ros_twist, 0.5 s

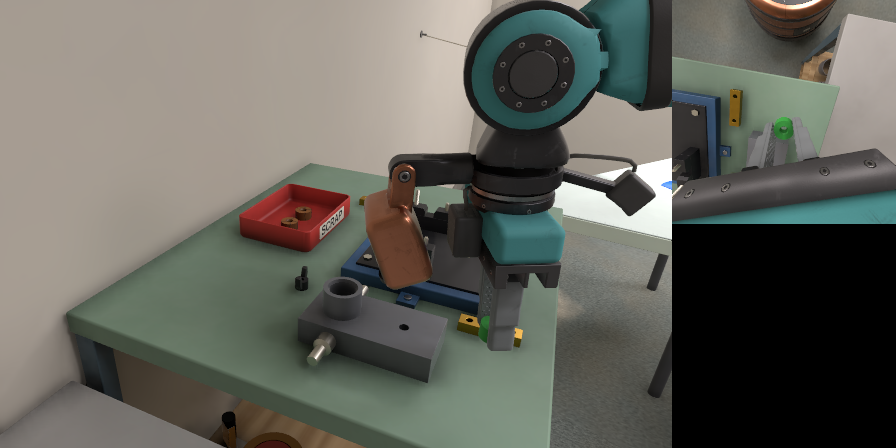R 575 239 927, -6 -5 -100, -62 79 0, 24. Camera 467 611 1190, 56 -71 -43, -77 -63 4

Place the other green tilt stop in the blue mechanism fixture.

twist: {linear: {x: 0.070, y: -0.157, z: 0.003}, angular: {x: 0.00, y: 0.00, z: 1.52}}
gripper: {position: 0.012}
